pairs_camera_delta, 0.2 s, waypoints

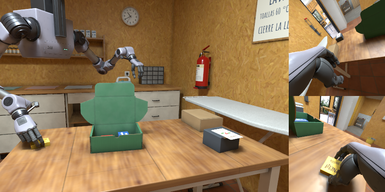R -488 212 820, 29 90 32, 59 9 -80, 53, tips 15 11 125, 24 81 125, 5 79 125, -11 40 66, -27 38 60. L -56 -147 1330, 2 99 14, -72 -8 68, 35, tips 15 -22 124, 23 -72 125, 5 -72 125, -11 -40 66, -27 -38 59. Base. Camera 380, 2 -98 -17

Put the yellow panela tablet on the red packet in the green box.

R: position x=+0 y=+0 z=+0 rotation rx=+0.0 ry=+0.0 rz=+0.1 grip=-15 thumb thumb_x=+0 thumb_y=+4 thumb_z=+0 index index_x=+0 index_y=-4 index_z=+0 middle middle_x=+0 middle_y=-2 middle_z=+0 ring ring_x=+0 ring_y=+0 ring_z=-1 little little_x=+0 little_y=+0 little_z=+0 | L: grip=-1 thumb thumb_x=+0 thumb_y=+0 thumb_z=+0 index index_x=+0 index_y=+0 index_z=+0 middle middle_x=+0 middle_y=+1 middle_z=+0 ring ring_x=+0 ring_y=+0 ring_z=+0 little little_x=+0 little_y=+0 little_z=+0 | base forward=+0 left=+0 turn_left=+0.0
